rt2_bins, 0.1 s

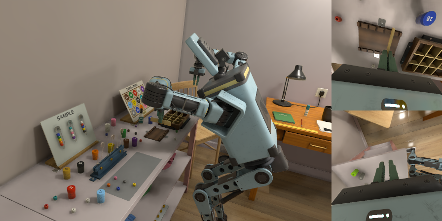R 380 -424 182, 0 -1 -100, -100 2 0, 13. L 425 136 80, 0 0 -100, -1 -100 0, 3. Base. Camera -43 1348 677, 32 -87 -38, -92 -37 8

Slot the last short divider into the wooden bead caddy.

0 128 128 128 128 128 128 225 126 106 128 128 128 128 255 128 128 128
